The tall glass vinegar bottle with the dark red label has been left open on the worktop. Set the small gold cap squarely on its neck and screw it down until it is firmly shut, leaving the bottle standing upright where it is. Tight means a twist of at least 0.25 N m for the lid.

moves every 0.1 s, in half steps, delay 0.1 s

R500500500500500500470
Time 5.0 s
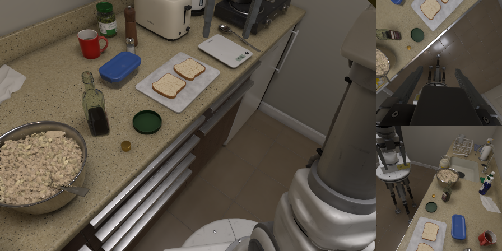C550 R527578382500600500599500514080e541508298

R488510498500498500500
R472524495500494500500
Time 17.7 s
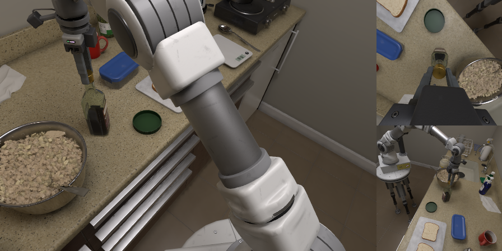C550 R442622388500600501500501400032e493539322

R502530498
R502530498498508498500
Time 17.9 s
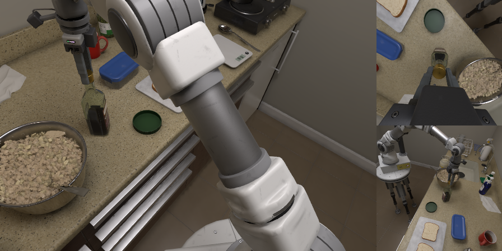C550 R442622388500600501500501400032e493539322

R502530498498512498500
R502530498498516498500
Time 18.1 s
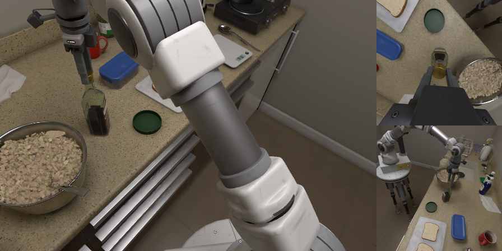C550 R442622388499600501499501400032e493539321

R502530498498516498500
R502530498498512498500
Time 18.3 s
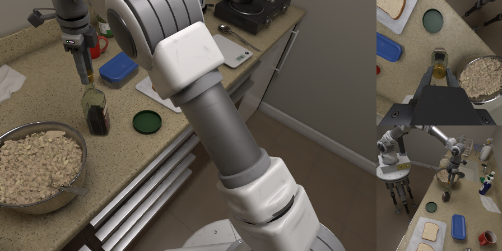C550 R443623388499600501494501400032e492539321

hold
hold
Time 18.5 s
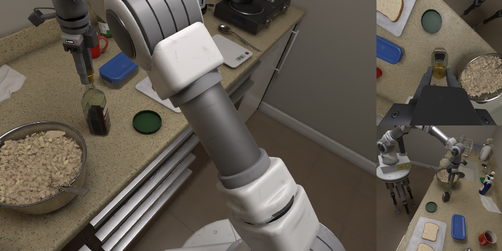C550 R443623388499600501491501400032e492539321

R502516498
R502504498498502498516
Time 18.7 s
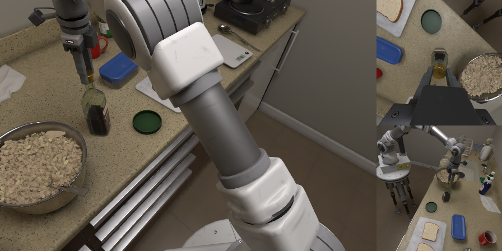C550 R443623388499600501490501400032e492539321

R502500498
hold
